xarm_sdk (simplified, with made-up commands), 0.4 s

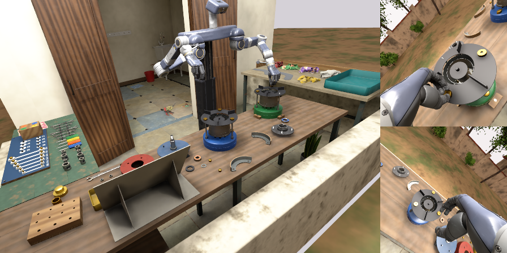R 367 -411 425, 0 0 -100, 100 8 0, 38, tips 15 20 125, 24 73 125, 6 73 126, -10 40 66, -21 39 60. L 402 279 220, -1 1 -100, -94 34 1, 5, tips 16 -36 124, 24 -57 125, 6 -55 124, -10 -40 66, -22 -39 60. Base. Camera 1460 -1162 782, -76 45 -47, 55 83 -9
right.set_servo_cartesian([367.3, -410.6, 424.6, -179.9, 0.0, 94.6])
right.set_gripper_position(335)
right.move_thumb(15.0, 20.4, 124.7)
right.move_index(23.7, 73.1, 125.2)
right.move_middle(6.0, 73.5, 125.8)
right.move_ring(-9.6, 40.4, 66.0)
right.move_little(-21.3, 38.8, 59.6)
left.set_servo_cartesian([402.2, 279.2, 220.1, 179.4, 0.3, -109.9])
left.set_gripper_position(45)
left.move_thumb(15.9, -36.0, 124.4)
left.move_index(24.0, -57.5, 125.5)
left.move_middle(6.1, -54.7, 123.8)
left.move_ring(-9.9, -39.7, 65.9)
left.move_little(-21.5, -39.4, 59.5)
base.move(0.0, 0.0, 0.0)

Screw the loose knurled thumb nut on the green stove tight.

right.set_servo_cartesian([368.1, -410.8, 424.8, -179.9, 0.0, 94.6])
right.set_gripper_position(338)
right.move_thumb(14.8, 20.0, 124.4)
right.move_index(23.8, 73.5, 125.1)
right.move_middle(5.9, 73.4, 125.4)
right.move_little(-21.0, 39.0, 59.4)
left.set_servo_cartesian([402.8, 280.1, 216.0, 179.3, 0.0, -136.9])
left.set_gripper_position(54)
left.move_thumb(14.6, -37.1, 124.4)
left.move_index(23.5, -56.7, 125.4)
left.move_middle(7.1, -60.2, 127.3)
left.move_ring(-9.9, -39.7, 65.6)
left.move_little(-21.3, -39.0, 59.2)
base.move(0.0, -0.1, 0.0)
